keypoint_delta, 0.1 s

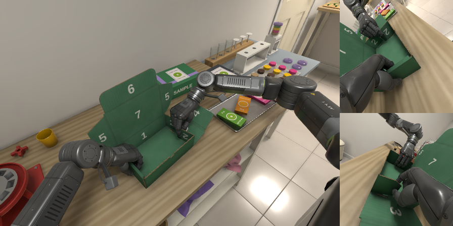R 18 546 445, -18 93 -32, -74 -35 -57, 0, tips 16 44 119, 22 55 124, 5 41 64, -9 38 58, -20 38 54. L -148 561 296, -2 100 -2, -72 -2 -69, 5, tips 16 -38 125, 21 -58 124, 4 -57 123, -13 -57 119, -27 -56 112. Base. Camera 585, -3 70 71, 100 4 0

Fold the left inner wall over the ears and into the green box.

R499511503506499492505499492t504507497i498488495m500499501r499500500l500501502 L508510509489497488482501482t501488496i500505498m500506497r501509496l502503499 B500500500
